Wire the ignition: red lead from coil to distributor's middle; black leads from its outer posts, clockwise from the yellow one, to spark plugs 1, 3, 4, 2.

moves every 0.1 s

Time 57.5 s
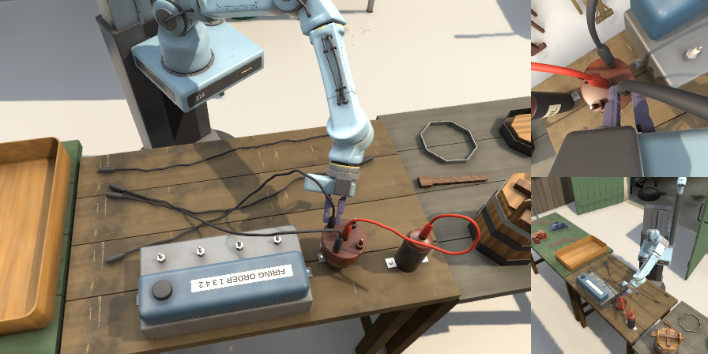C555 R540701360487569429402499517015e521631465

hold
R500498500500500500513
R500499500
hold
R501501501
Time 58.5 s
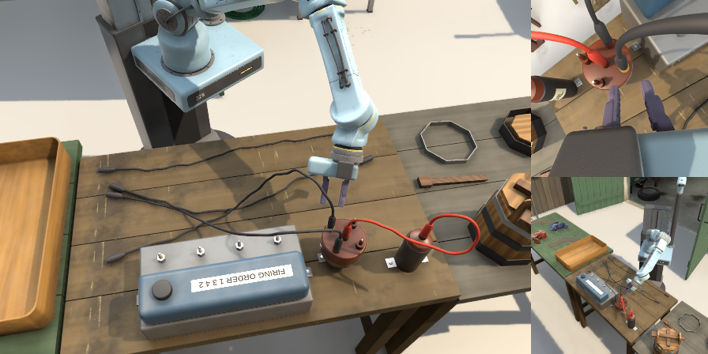C555 R543697371488576436403504523028e520624470

R507498528513507491500
R508503525514508490500
R509504524514507490500
R510505522514507490500
R511506521513507490500
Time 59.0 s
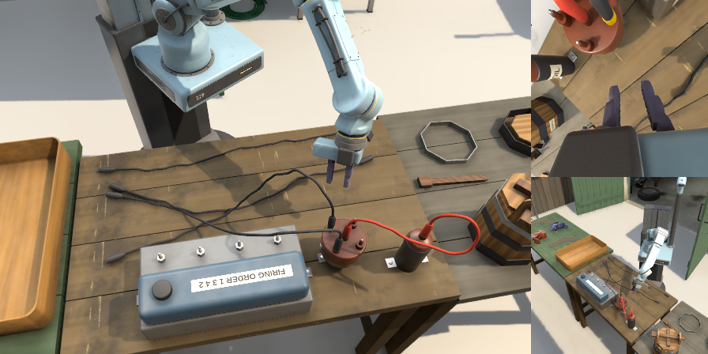C555 R548699384497591459409514538028e514616469

R512507521514508490500
R512508522514507490500
R512508520513507490500
R512507521513507491500
R513507521514507491500
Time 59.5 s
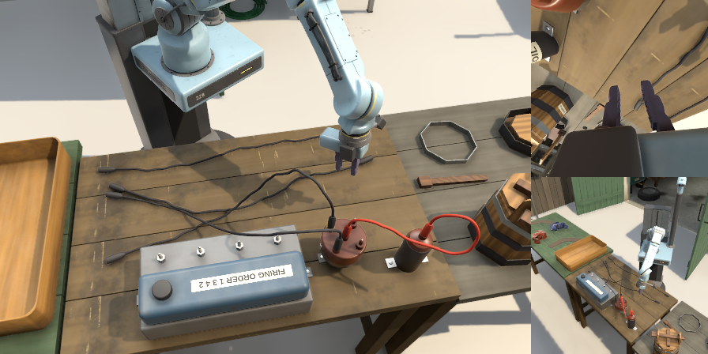C555 R554703396510598482418518555028e509614464

R513508520514507490500
R513508519513507490500
R513508520513507490500
R513508520514508490500
R512509519514508490500e489503485
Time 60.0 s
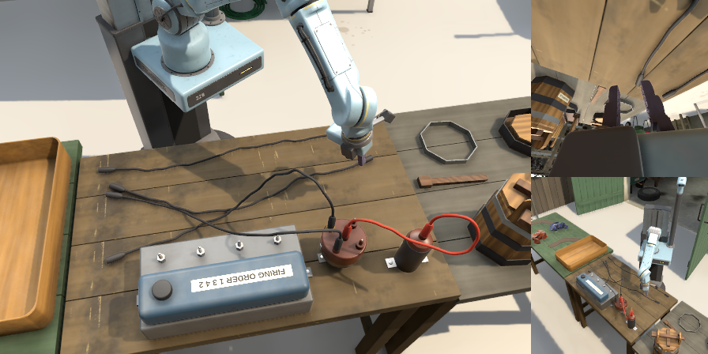C555 R562707407527596505431516570028e505614459

R513510519514507490500
R513509518513507490500
R513510518513507490500
R511512518513507490500
R510514516514507490500
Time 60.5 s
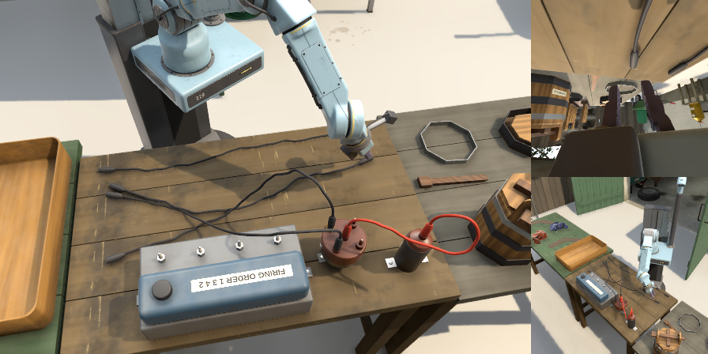C555 R568713417546586523444508582028e500617451

R510514514513507490500
R508514510511506492500
R505514507509505493500
R503513505506503495500
R502511502503502498500
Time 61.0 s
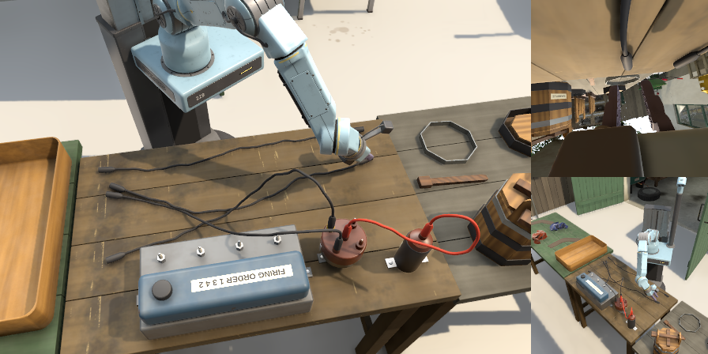C555 R572721422559575531452500588028e496625442

R501506502
R500502500501500500500
hold
hold
hold
R501502501
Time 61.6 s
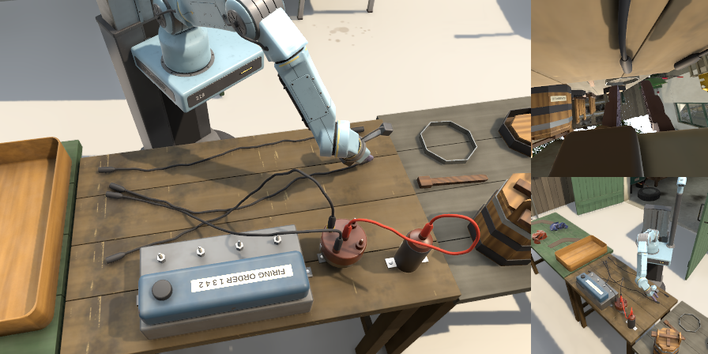C555 R572722422559574532453499588028e497626442

R502505502
R504510504499499500500
R505514504
R504515504
R503513502
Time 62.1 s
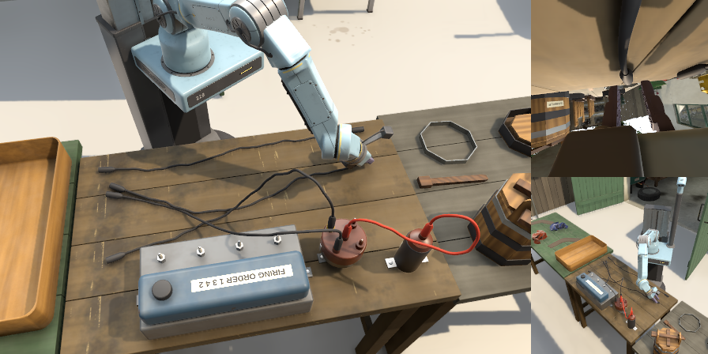C555 R574727424558575532452500588028e499630441

R502509501
R501506501
hold
R500501500
R500500500500500500472
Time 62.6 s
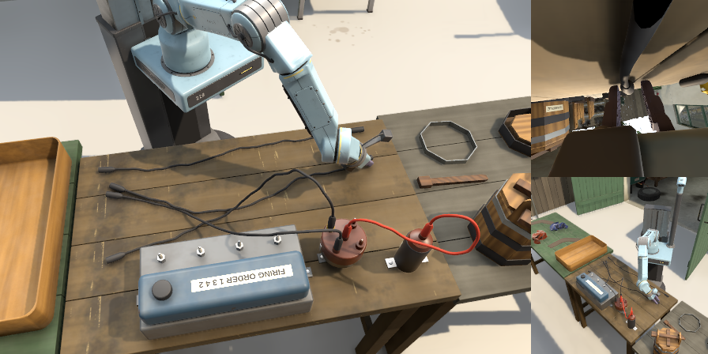C555 R574730424559574532452500588028e499632440

R500500500
hold
hold
hold
hold
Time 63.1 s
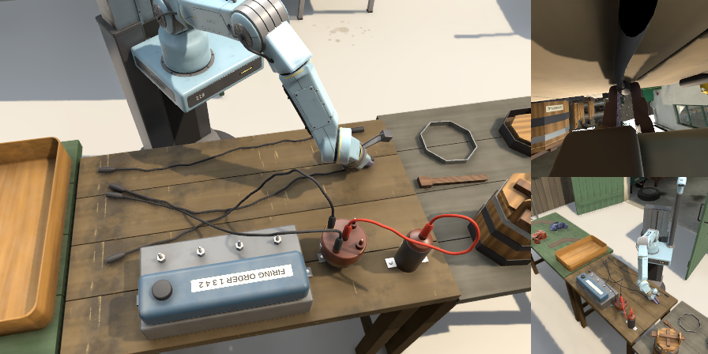C555 R574730424559575532452500588014e499632440

hold
hold
R500494499
R499486498498499501500
R498476494495497504500
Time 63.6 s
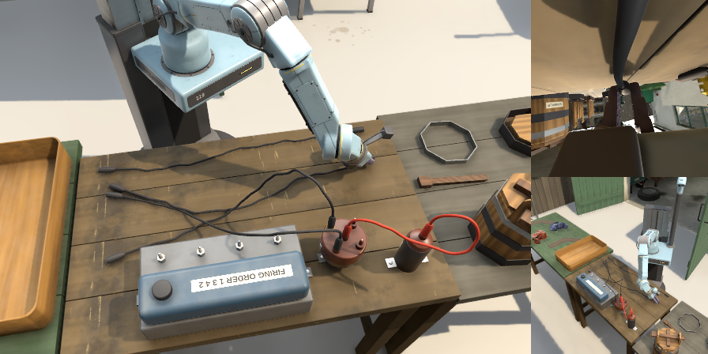C555 R574726423557576531451501587014e499630441

R497470490492496507500
R496470487489495509500
R495474485487494511500
R495476482486494511500
R495477482487494511500
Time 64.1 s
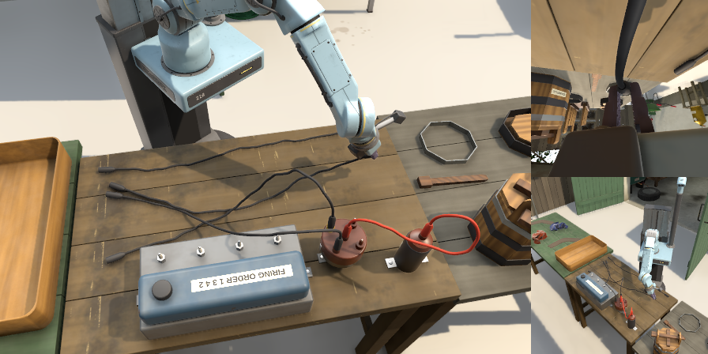C555 R571711415540590518441510580014e504619453

R494477480487494511500
R494478479487494512500
R494479477487494512500
R494479476487493511500
R494481474486493511500
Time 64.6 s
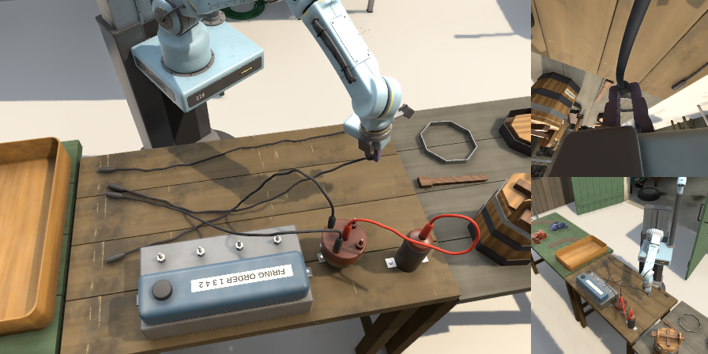C555 R568699403519598498429515569014e509618461

R493483473486494511500
R493485473487494511500
R493487472487494511500
R493489470487494511500
R493491469487494511500
